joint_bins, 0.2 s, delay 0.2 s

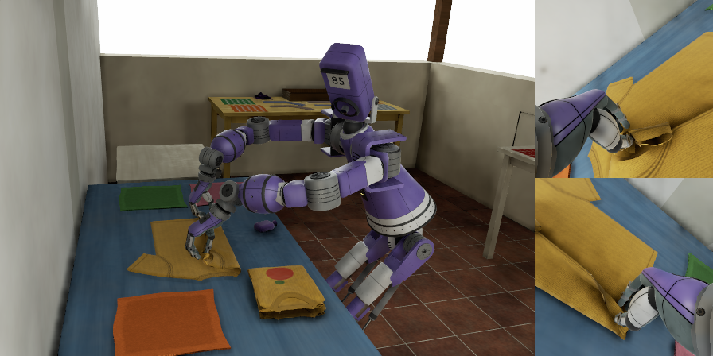R joints 117 34 -98 78 -100 70 -133, 587 -156 830, -42 0 -91, 91 -1 -42, 14, tips 15 32 124, 22 61 126, 4 61 125, -12 59 121. L joints -65 146 81 81 56 -56 60, 657 137 835, -3 0 -100, -100 1 3, 14, tips 15 -32 125, 21 -61 125, 4 -62 126, -12 -60 122. Torso joints 369. Base. Camera 865 1495 1560, -28 -90 -32, -96 28 5

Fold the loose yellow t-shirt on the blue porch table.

129 128 128 129 125 126 130 64 128 126 128 128 131 128 128 131 128 128 130 128 131 127 120 134 113 134 144 65 129 130 128 128 126 127 128 125 128 128 126 128 127 128 128 128
